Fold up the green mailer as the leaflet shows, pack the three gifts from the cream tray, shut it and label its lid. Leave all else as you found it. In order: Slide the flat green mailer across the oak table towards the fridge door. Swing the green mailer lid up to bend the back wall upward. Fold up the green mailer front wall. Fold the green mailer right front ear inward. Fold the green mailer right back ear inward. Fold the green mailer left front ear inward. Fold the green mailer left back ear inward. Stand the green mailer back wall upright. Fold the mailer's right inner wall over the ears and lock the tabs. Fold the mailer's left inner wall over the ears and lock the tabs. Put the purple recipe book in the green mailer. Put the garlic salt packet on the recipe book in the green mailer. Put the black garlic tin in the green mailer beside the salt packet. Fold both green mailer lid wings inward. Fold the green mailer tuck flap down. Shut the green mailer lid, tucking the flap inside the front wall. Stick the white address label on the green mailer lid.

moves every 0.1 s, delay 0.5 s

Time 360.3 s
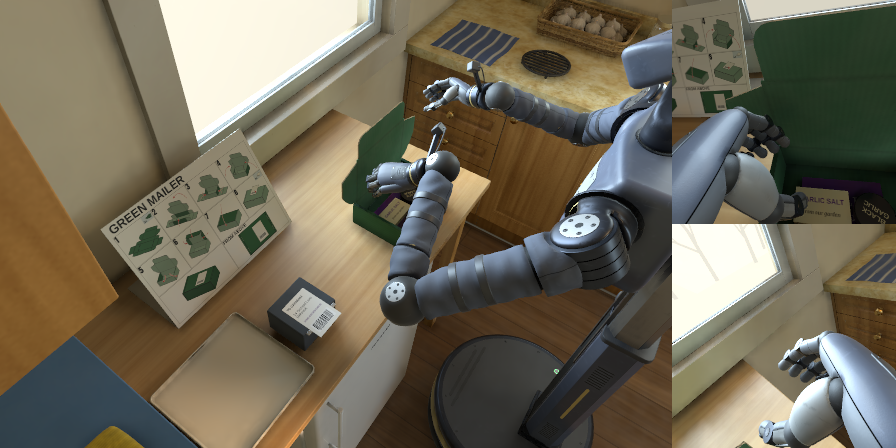C549 R563716550418557511513500599059t515509625i521584626m504584626r487585622l473587609e671724527 L528725474504586551599502488058t515489624i521416625m504416625r487415622l474417611e530706371

L449502482515480503500e508506489
L468501488510487502500
hold
hold
hold
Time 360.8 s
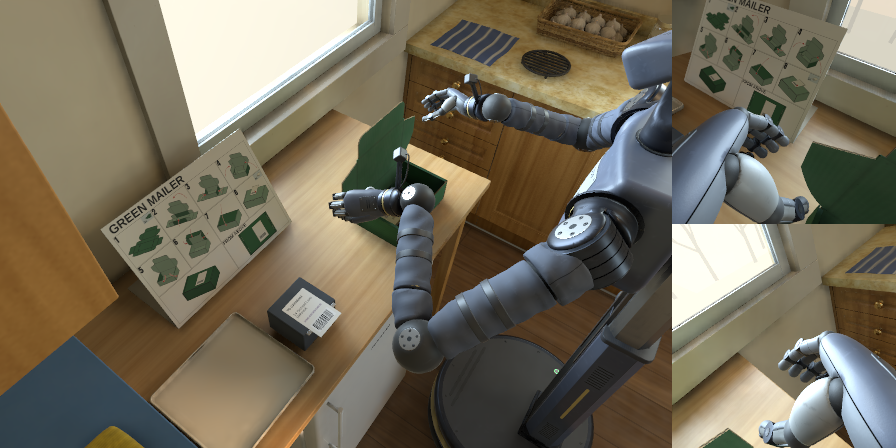C549 R562724549419557511513500599059t515509625i521584626m504584626r487585622l473587609e673726524 L500724461479564574596500527060t515491624i521416626m504415625r487415622l474417611e535708353

hold
L500500500
R500499500
R500498500
hold
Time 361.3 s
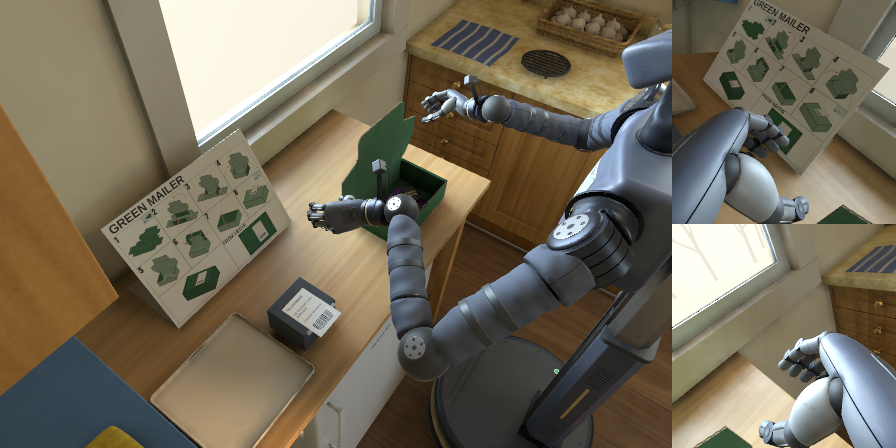C549 R563724549419557511513500599059t515509625i521584626m504584626r487585622l473587609e673726524 L491724458469557576593499538060t515491624i521416626m504415625r487415622l474417611e536710352

hold
hold
R486500507e486499503 L490500512
R474500512e475499503 L482500522
R475501506e476501500 L487500523
R485501495e485503497 L500501516
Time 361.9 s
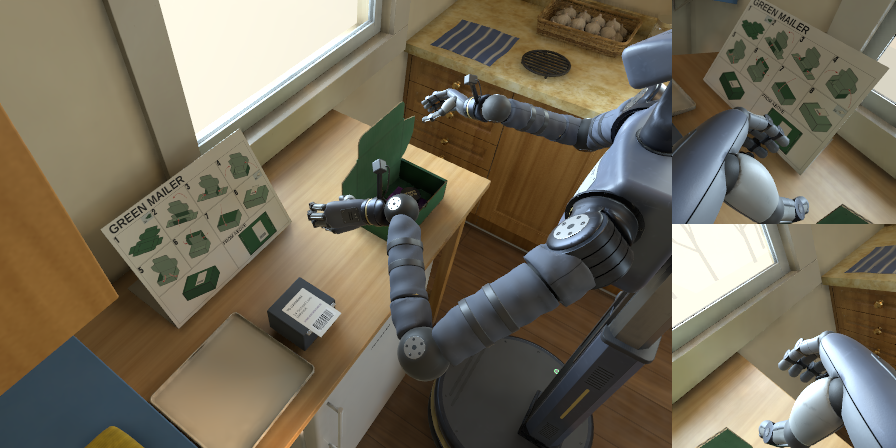C549 R562723549419557511513500599059t515509625i521584626m504584626r487585622l473587609e673726524 L491724458469557576593499538060t515491624i521416626m504415625r487415622l474417611e536710352

R499499485e495504495 L514499505
R509498481501501500500e503504494 L522498496
R512499479e506505494 L524499494
R509500478e505506494 L523500497
R503501476t502492500e500507493 L523501502t502508500
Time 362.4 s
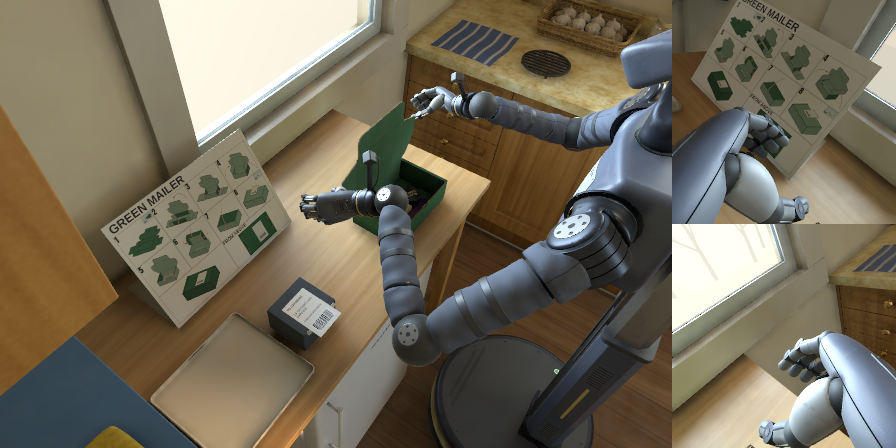C549 R553724551419557511513501599059t515509625i521584626m504584626r487585622l473587609e664726525 L487724466470558576593499538060t515491624i521416626m504415625r487415622l474417611e534711360

R499501475499498501500t504488500 L524500507500502500500t504512501
R496501474499496500500t504485500 L524501510500503500500t504514501
R493501477500494500500t503488500 L520501511500506500500t503511500
R489501482500485500500 L515501515500515500500
R486500487500476500500e516484518 L510501517500525500500e493484484
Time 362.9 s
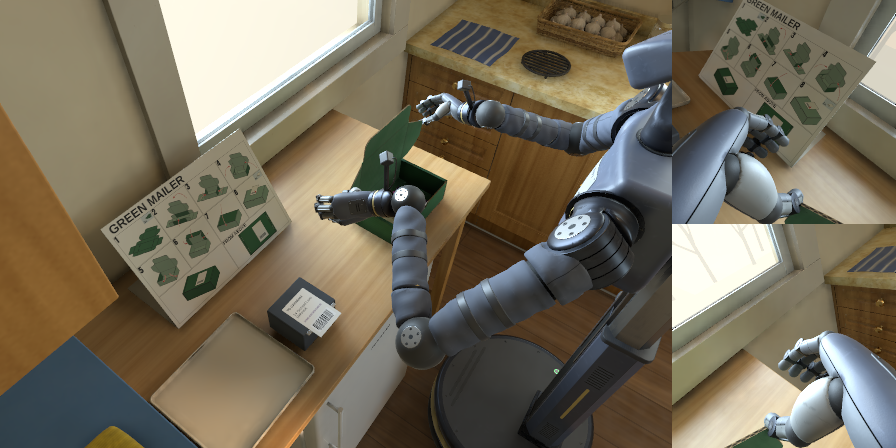C549 R558723542419557512514499599050t513519624i521584626m504584626r487585622l473587609e666728522 L498723464469557576593500538051t513482624i521416626m504415625r487415622l474417611e536713358

R485499490500471500500 L508500518500529500500
R483500489500470500500t501497500 L507499520500530499500t501503500
R482500489500470500500t501498500 L506500521500530499500t501502500
R480500490500471500500t501499500 L505500521500529500500
R480500491499472500500t501500500 L505500522500528500500t501500500e482469509
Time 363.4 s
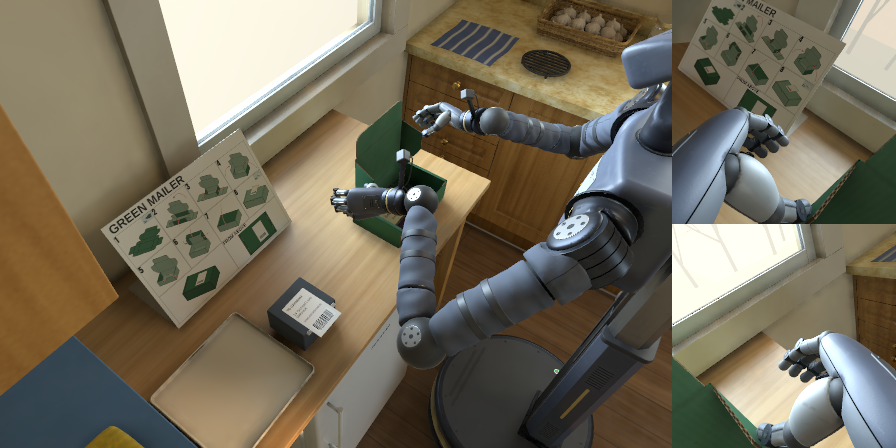C549 R554724530418557494492500600063t516506624i521584626m504584626r487585622l473587609e668727523 L507724471487558581599500516063t516494624i521416626m504415625r487415622l474417611e536712357

R481499491499474500500t501501500 L504499521500526500500e479461514
R488498496499484501500t501502500 L500498513501516500500t500498500e485470511
Le495489504
R501500498500499500500t501502500 Lt500497500
Rt500503500 L502499499
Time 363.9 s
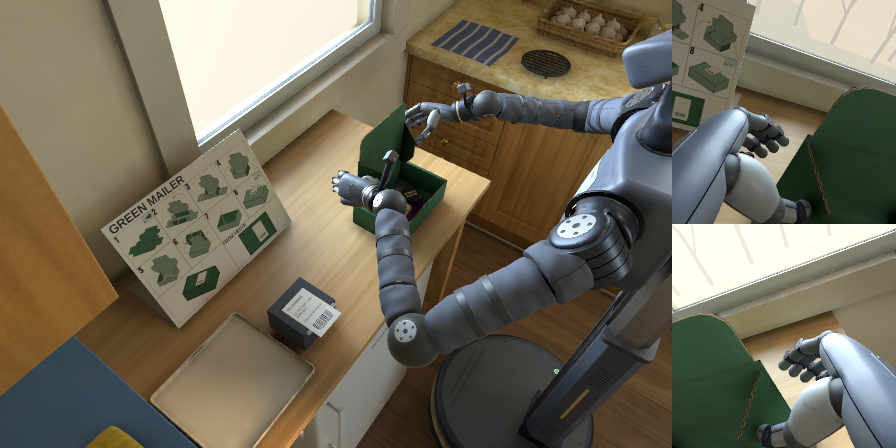C549 R544724523434558452441500581063t515505624i521584626m504584626r487585622l473587609e669713536 L512724482530558575593499463064t516495624i521416626m504415625r487415622l474417611e529699356

Lt501497500
Rm500499500r500499500 Lm500501500r500501500l499496499
R498500500499500501500t500506500i500496500m500495500r500495500l500496500 L500500502501501499500t501494500i500505500m500505500r500505500l499498499
R498499499497499502500 L501499502503502497500l499498499
R498498498496498503500i500496500m500495500r500495500 L501498502504502497500t500494500i500505500m500505500r500505500l499498499
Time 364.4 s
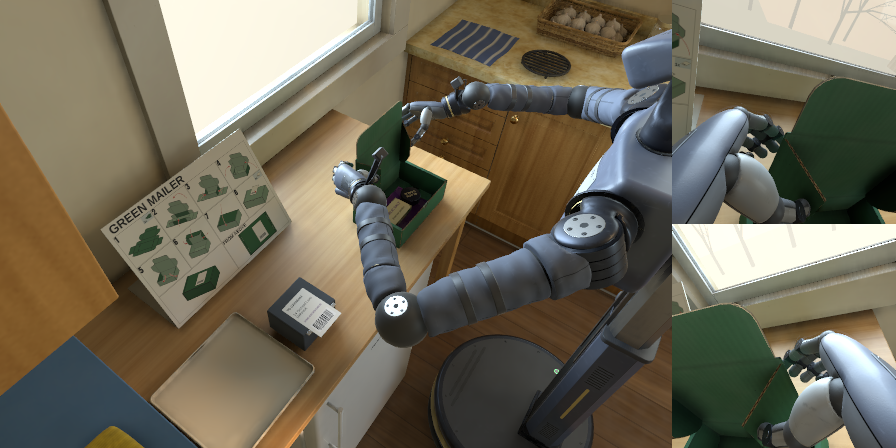C549 R542723522441557443430500572061t515508624i521584626m504584626r487585622l473587609e667708539 L513723484541558571587500450061t514492624i521416626m504415625r487415622l474417611e525692359

R498497498495497503500t501505500i500495500m500494500r500495500l499497500 L500497502504502496500t501495500i500505500m500505500r500505500l499497498
R497497499495497503500i500495500m500494500r500495500l499497500 L501497502504503496500i500505500m500505500r500505500l499497498
R497497499495498504500t501504501i500495500m500494500r500494500l500496500 L500497502505502496500t502496500i500505500m500505500r500505500l499492498
R498498498495498504500t501504500i500494499m500494499r500494499l500497500 L500497501505502497500t501502500i500506500m500505500r500505500
R498498498496497503500t501504500i500494500m500497500r500494499l500496500e500496503 L501497501505502497500i500501500m500505500r500505500e498496501
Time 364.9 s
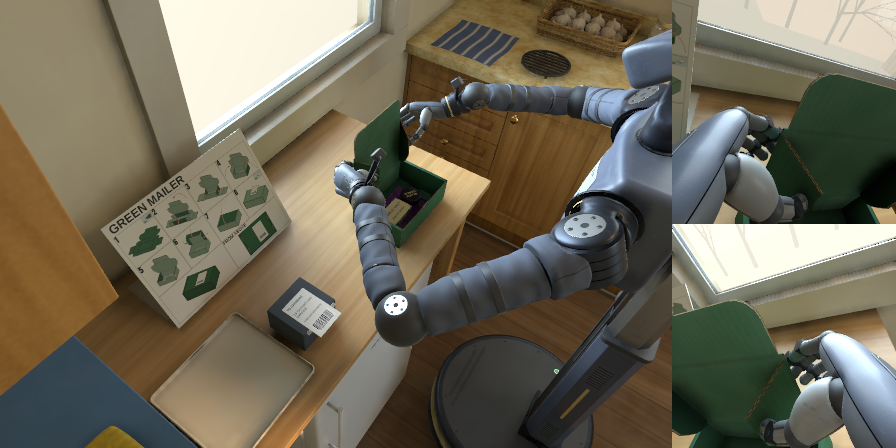C549 R541723521441553440429500570052t514513624i521580626m504580626r488580622l473583610e667708539 L513723485544554572586499448051t514487624i521421626m504420625r487420622l474418611e525691359

R498497498496497503500t502500500i500494500m500500499r500494500 L500497502504502496500m500505500r500506500e500501502
R498497499495498504500t502502500i500501500m500499500l500494500 L500498502504502496500m500505500r500506500
R498497498495498504500t503519497i500492498m500495499r500498500l500492500 L501497503505503496500t502491500i500506499m500501500
R498497498495497503500t504532492i500487496m500491498r500495499 L501497502505503496500
R498497498496497503500t503527493i500488497m500494498 L502497502504503497500t502490499
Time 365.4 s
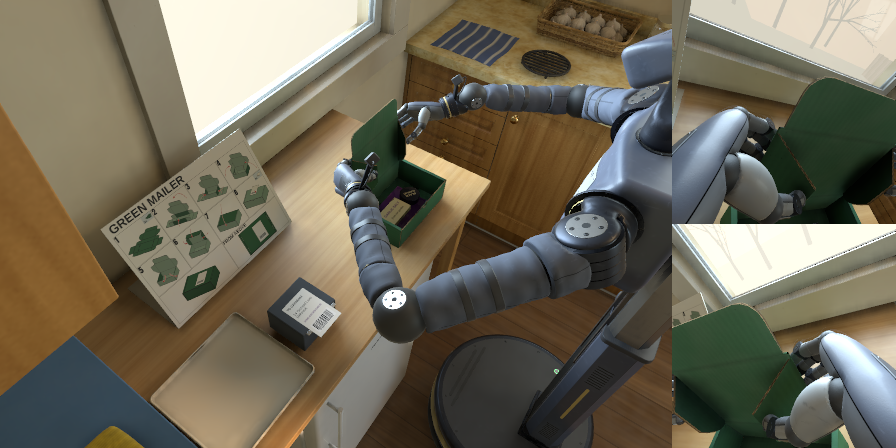C549 R540721520441544432425502566040t513516625i521572625m504572625r488571621l472578610e667707540 L514721486551544574583498444043t513486624i521427626m504428625r487427622l473410609e524688359

R498497498496497504500t502519494i499484496m500490497l500494500 L501497502504502497500i500504500m500501500r500502499
R498498499496498503500i499485496m500490498r500497499l500494500 L500498501504501497500t501494500m500502500
Rt500508498i499485496m500493500l500494500 Lt501495500i500503500
Rl500496500 Lt501494500i500503500m500503500
Rt500513495i500489496m500497499r500498500 Lm500503499
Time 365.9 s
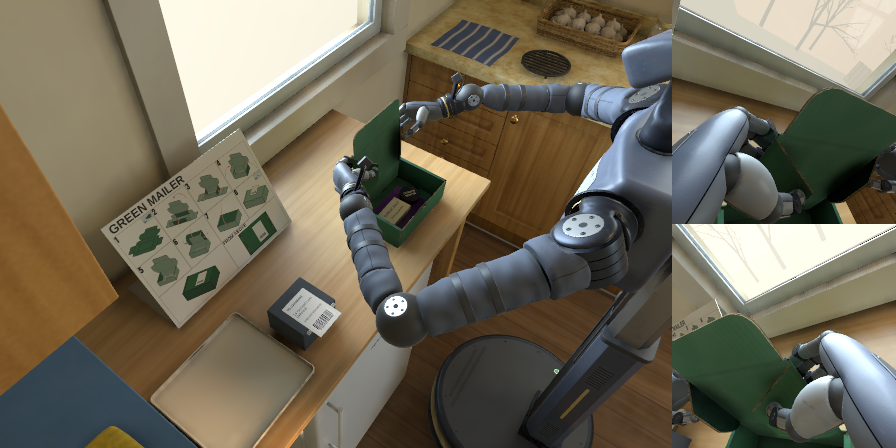C549 R539719519442534426422503562012t516538621i521564624m504565624r487565621l472569610e666707540 L514720487557535574580497440035t514481624i521431625m504430625r487432622l472410609e526695360

Rt501515494i500489496 Lt501494499i500503499m500503499
Rt501519492i500485494m500493497l500496500 Lt501493499i500504499m500503499
Rt502520492i500484494m501492497r500498500 Lt501492499i500505499
Rt501516494i500485495l500496500 Lt501491498m500503500
Rt501517493m501492497l500497500 Lt501491498i500505499m500503500
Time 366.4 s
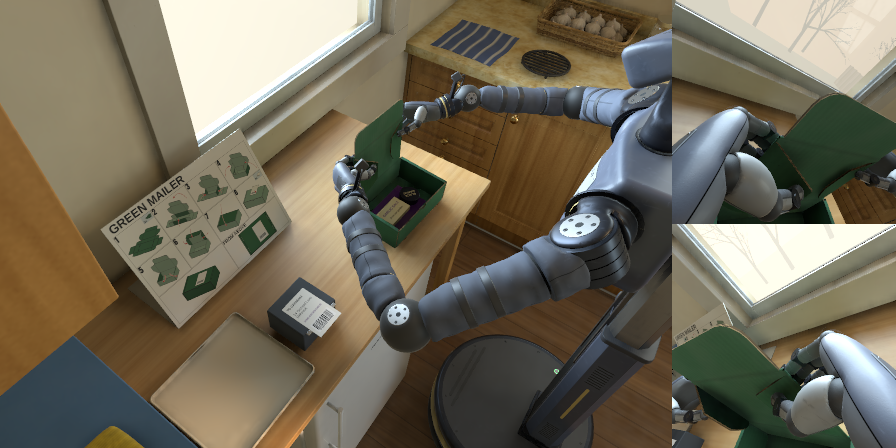C549 R538719519443530424421503561003t515539621i520557623m504558623r487562620l472562610e665709539 L514719488559531575579497439028t514478624i521435625m504433625r487434621l472410609e528699360

Rt501518493i500484494m500491497r500499500l500497500 Lt501491498i500506499m500504500
Rt501520492m500491497r500499500 Lt501491498i500506498m500504499
Rm500490496l501497499 Lt501491498i500507498m500504499r500501500
Rt501522491r500499500l501497499 Lt501490498i500507498m500504499
Lt500491498m500504499l500501500
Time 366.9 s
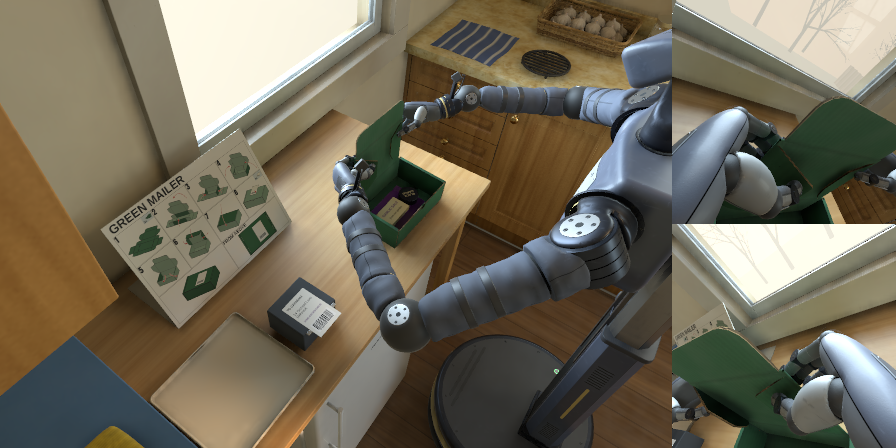C549 R538719519443530424421503561002t515539622i520556624m505557623r487560620l472557610e665709539 L514719488559531575579497439019t515472623i521438625m504437625r487434621l472410609e528699360

Rt502526488i498485493m501490495r500498500 Lt500491497i499507498m500504498r500501500
Rt502530485i498483492m501489494 Lt500491497i499508498m500505499
Rt503532483i497482491m501488493r501497499 Lt500491497i499508498m500505499r500501500l500502500
Rt503534482i498480490m500487493r501497499l501497499 Lt500490497i500508498r500502500
L501499500t501488496i500509497m500505498
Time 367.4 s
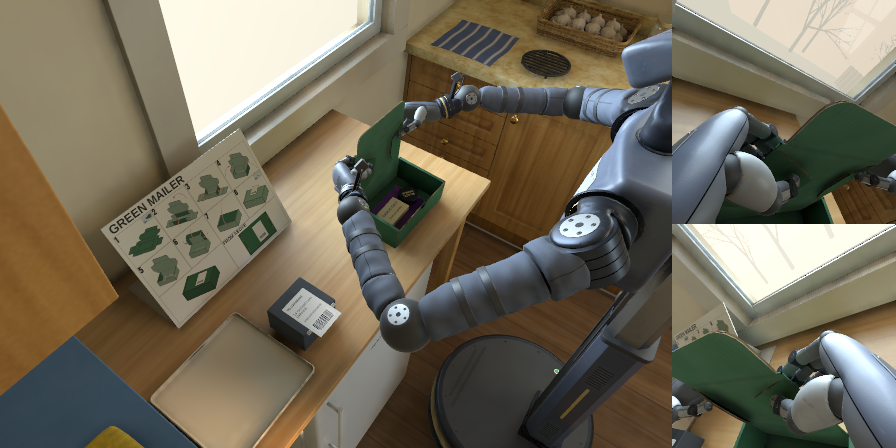C549 R538719519443530424421503561001t515538623i522554624m504555624r487558620l473556610e665709539 L514719488559531575579497439008t515465622i521443624m504441624r488435621l473410609e528699360

Rt502527487i496484492m501489494 Lt501486495i500510496l500502500
R501500501t501511496i500494498m502495498r500499500l500499500 Lt501485495i500511496m501506498r500502500
R502500502t501500500i503500500m502501500r500501500l500501500 Lt501484494
R503500503t502498500i506502500m501502500r500503500l500503500 Lt501483493i499512495m501507497r500502500l500502500
R504500504t501497500i503503500m500504500r500504500l501503500 Lt501481492i499513495r500502499
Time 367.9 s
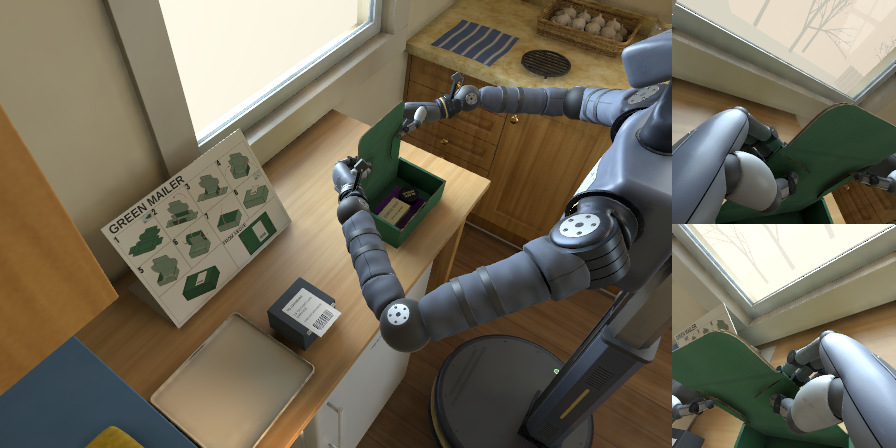C549 R538719519443530424421503561001t514538623i522554624m502555624r488556620l472556610e665709538 L514719488559531575579497439003t515463622i520445624m504444624r488437621l473413609e528699360

R505500506t500497500i501504500m501504500r500505500l501505500 Lt501480492i499514495m500508497r500502499
R505500507t500489500i501513500m500512500r500511501l500515500 Lt502479491i499514494r500502499l500502500
R504499506t501479500i499523500m500516500r500514501l498521500 Lt502477490i498515493m500508496r500501500
R504499505t501468499i499529500m500521501r500526501l498525500 Lt502475489i498516493m500509496l500502500
R504500505t502461497i498528501m500523502r500523502l499522498 Lt502474489i499517493r500501500l500502500
